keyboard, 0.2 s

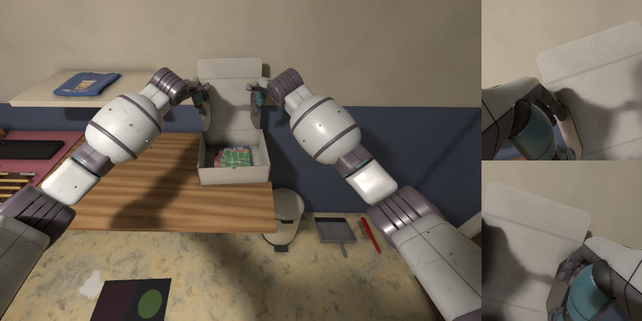R 62 434 790, -26 91 33, 9 -32 94, 51, tips 22 23 153, 30 93 154, 6 94 154. L -153 430 786, 22 91 35, 17 32 -93, 51, tips 22 -22 153, 30 -93 155, 6 -94 154. Base. Head 0 43. Camera 1504, 0 68 73, 100 0 0

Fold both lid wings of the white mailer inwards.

R> d6 f1 s3 x1 L> a6 f1 s3 index 0 -1 -1
